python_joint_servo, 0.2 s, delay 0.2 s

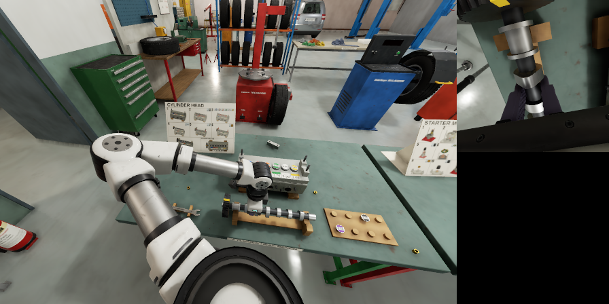R joints -59 103 105 140 94 71 10, 544 -42 885, 0 0 -100, 100 0 0, 22. Torso joints 682. Base. Camera 253 11 1477, 71 10 -69, 14 -99 0
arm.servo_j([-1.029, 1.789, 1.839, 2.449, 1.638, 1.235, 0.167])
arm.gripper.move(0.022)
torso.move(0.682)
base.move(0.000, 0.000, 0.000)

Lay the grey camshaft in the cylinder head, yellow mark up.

arm.servo_j([-1.049, 1.818, 1.773, 2.455, 1.570, 1.251, 0.188])
arm.gripper.move(0.000)
